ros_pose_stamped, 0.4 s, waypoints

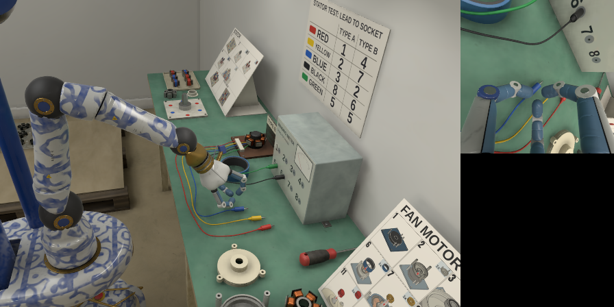R 543 -49 826, 59 -6 -81, 31 -90 29, 17, tips 0 -16 133, 14 8 133, -14 8 132. Base. Camera 283 -843 1539, 24 80 -56, 96 -26 4
pose: {position: {x: 0.5434, y: -0.0487, z: 0.8261}, orientation: {x: 0.930, y: 0.197, z: 0.296, w: 0.095}}
gripper: {position: 0.0167}
thumb: {thumb_x: 0.0000, thumb_y: -0.0164, thumb_z: 0.1329}
index: {index_x: 0.0143, index_y: 0.0079, index_z: 0.1328}
middle: {middle_x: -0.0140, middle_y: 0.0084, middle_z: 0.1324}
base: {forward: 0.0000, left: 0.0000, turn_left: 0.000}

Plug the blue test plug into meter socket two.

pose: {position: {x: 0.5264, y: -0.0565, z: 0.8210}, orientation: {x: 0.934, y: 0.194, z: 0.284, w: 0.094}}
thumb: {thumb_x: 0.0000, thumb_y: -0.0167, thumb_z: 0.1324}
index: {index_x: 0.0143, index_y: 0.0080, index_z: 0.1325}
middle: {middle_x: -0.0139, middle_y: 0.0084, middle_z: 0.1325}
